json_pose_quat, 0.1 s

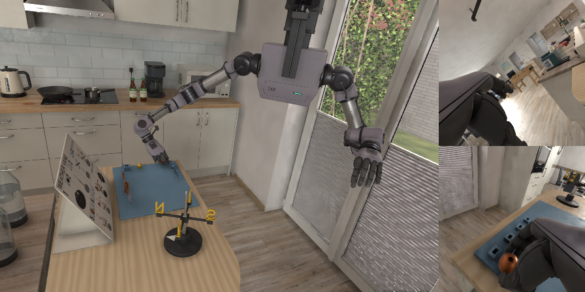R 201 -565 30, -32 19 -93, 51 86 0, 32, tips 15 22 124, 22 68 125, 5 68 125, -11 40 66, -27 38 59. L 499 313 332, 54 -9 -84, -82 16 -54, 96, tips 15 12 123, 26 -105 124, 5 -106 125, -16 -106 122, -40 -102 103. Base. Camera 1372 87 765, -87 -25 -42, -33 94 11
{"right": {"position": [0.201, -0.565, 0.030], "rotation": [0.181, -0.259, -0.947, -0.050], "gripper": 0.032, "thumb": [0.015, 0.022, 0.124], "index": [0.022, 0.068, 0.125], "middle": [0.005, 0.068, 0.125], "ring": [-0.011, 0.040, 0.066], "little": [-0.027, 0.038, 0.059]}, "left": {"position": [0.499, 0.313, 0.332], "rotation": [0.184, -0.610, 0.740, -0.215], "gripper": 0.096, "thumb": [0.015, 0.012, 0.123], "index": [0.026, -0.105, 0.124], "middle": [0.005, -0.106, 0.125], "ring": [-0.016, -0.106, 0.122], "little": [-0.040, -0.102, 0.103]}, "base": [0.000, 0.000, 0.000]}

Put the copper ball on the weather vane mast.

{"right": {"position": [0.201, -0.565, 0.031], "gripper": 0.014, "thumb": [0.016, 0.036, 0.122], "index": [0.022, 0.063, 0.124], "middle": [0.005, 0.061, 0.123], "ring": [-0.011, 0.040, 0.063], "little": [-0.027, 0.038, 0.057]}}
